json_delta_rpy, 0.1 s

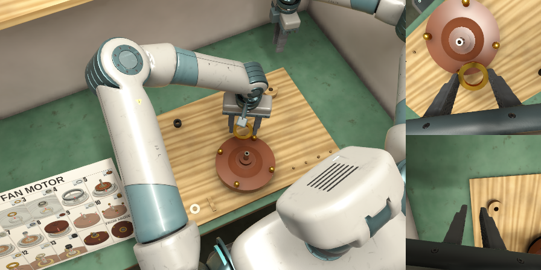R 680 -329 178, 0 0 -100, -98 22 0, 27. L 456 -87 148, 1 -1 -100, 50 86 0, 60. Base. Camera 21 214 1128, 42 -16 -89, -41 -91 -3

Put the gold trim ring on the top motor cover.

{"left": {"position": {"x": -14.1, "y": 4.4, "z": -0.5}, "grip": 0.39}}
